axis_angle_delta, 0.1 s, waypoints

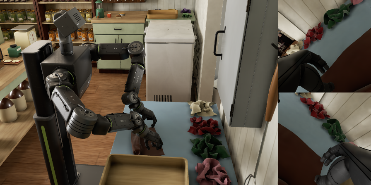R 506 -205 803, 0 0 -100, 97 23 0, 30, tips 12 18 104, 20 61 105, 5 60 105, -8 34 56, -18 33 50. L 465 -19 802, -1 0 -100, -98 -22 1, 30, tips 12 -18 104, 20 -61 105, 5 -61 106, -8 -34 56, -18 -33 50. Base. Camera 596 -1253 1675, -13 87 -47, 99 13 -3

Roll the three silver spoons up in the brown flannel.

right position: 2.3 0.8 -0.3; rotation: 0.06 -0.29 0.96 1.0; gripper: 3.0; thumb: 0.0 0.0 0.0; index: 0.0 -0.1 0.0; middle: 0.0 0.0 0.0; ring: 0.0 0.0 0.0; little: 0.0 0.0 -0.1
left position: 1.4 0.2 -0.3; rotation: 0.04 -0.08 1.00 0.8; gripper: 2.9; thumb: 0.0 -0.1 0.0; index: 0.0 -0.1 0.0; middle: 0.0 0.1 0.0; ring: 0.0 0.0 -0.1; little: 0.1 0.0 0.0
base: 0.0 0.0 0.0
